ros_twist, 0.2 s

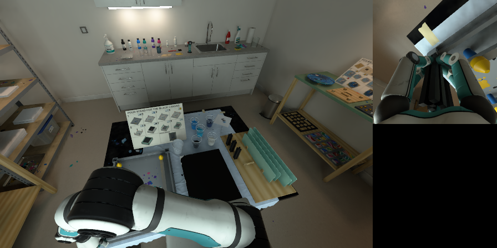R 209 535 63, 0 2 -100, -2 -100 -2, 21, tips 0 -19 145, 17 -6 145, 11 14 145, -11 15 145, -16 -6 145. Base. Camera 20 172 914, 70 -16 -70, -23 -97 0

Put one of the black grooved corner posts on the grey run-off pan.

twist: {linear: {x: -0.001, y: 0.001, z: -0.026}, angular: {x: 0.00, y: 0.00, z: 0.00}}
gripper: {position: 0.006}
thumb: {thumb_x: 0.000, thumb_y: 0.000, thumb_z: 0.000}
index: {index_x: 0.000, index_y: 0.000, index_z: 0.000}
middle: {middle_x: 0.000, middle_y: 0.000, middle_z: 0.000}
ring: {ring_x: 0.000, ring_y: 0.000, ring_z: 0.000}
little: {little_x: 0.000, little_y: 0.000, little_z: 0.000}
cmd_vel: {linear: {x: 0.000, y: 0.000}, angular: {z: 0.00}}
